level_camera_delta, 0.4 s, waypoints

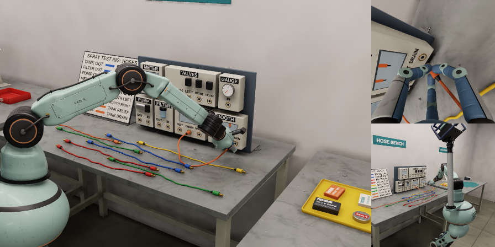R 198 683 1572, 40 64 66, -34 77 -54, 9, tips 0 -11 146, 7 2 143, -18 6 147. Base. Camera 748, 0 35 94, 100 -1 0

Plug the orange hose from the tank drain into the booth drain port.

R511499518499498501491t500501500i483498490m516496493 B500500500
